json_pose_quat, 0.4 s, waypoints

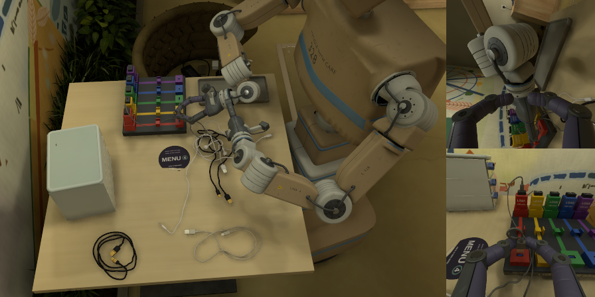R 511 -130 77, 89 -26 -37, -27 -96 0, 8, tips 0 -12 145, 0 13 146. L 373 -41 148, -14 -96 -23, -19 25 -95, 18, tips 0 18 130, 0 -17 131. Base. Camera 685 729 1124, -20 -53 -82, -94 34 1
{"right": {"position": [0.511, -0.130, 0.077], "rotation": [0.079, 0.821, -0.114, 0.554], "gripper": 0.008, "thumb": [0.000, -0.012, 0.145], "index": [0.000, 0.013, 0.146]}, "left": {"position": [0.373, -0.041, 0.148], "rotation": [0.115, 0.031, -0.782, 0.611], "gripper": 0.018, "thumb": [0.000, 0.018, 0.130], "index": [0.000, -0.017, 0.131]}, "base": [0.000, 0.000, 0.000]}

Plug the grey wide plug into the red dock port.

{"right": {"position": [0.511, -0.129, 0.072], "rotation": [0.083, 0.820, -0.111, 0.556], "gripper": 0.000, "thumb": [0.000, 0.025, 0.119], "index": [0.000, -0.039, 0.102]}, "left": {"rotation": [0.115, 0.032, -0.783, 0.611]}}
